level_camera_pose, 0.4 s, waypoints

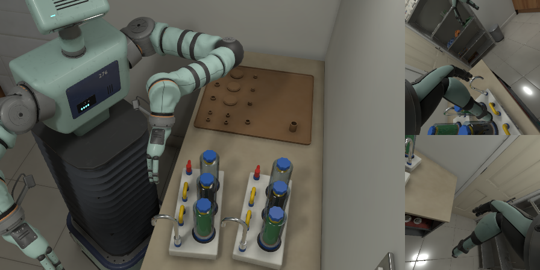R -326 779 355, 0 100 0, 74 0 -67, 81, tips 13 -10 103, 18 89 104, 3 90 105. L -123 825 638, 0 100 0, 12 0 99, 81, tips 12 11 103, 18 -89 104, 3 -89 105. Base. Camera 1906, 0 74 67, 100 0 0
R418695339500600500574500433081t500500500i500500500m500500500 L469706410500600500512500599081t500500500i500500500m500500500 B500500500

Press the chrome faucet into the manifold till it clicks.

done
